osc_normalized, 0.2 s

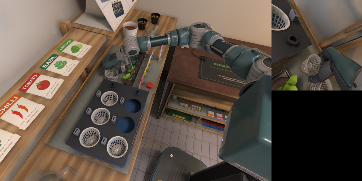R 667 -143 78, 10 -14 -98, 81 58 0, 54, tips 15 0 125, 15 94 126, 6 44 73, -10 40 65, -21 39 59. Base. Camera 277 320 731, 26 -53 -81, -87 -50 5

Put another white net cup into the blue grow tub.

[-0.009, 0.004, 0.042, 0.000, 0.000, 0.000, 0.22, 0.000, 0.000, 0.000, 0.000, 0.000, 0.000, 0.000, 0.000, -0.009, 0.000, 0.000, -0.010, 0.006, 0.000, -0.009, 0.000, 0.000, 0.000]
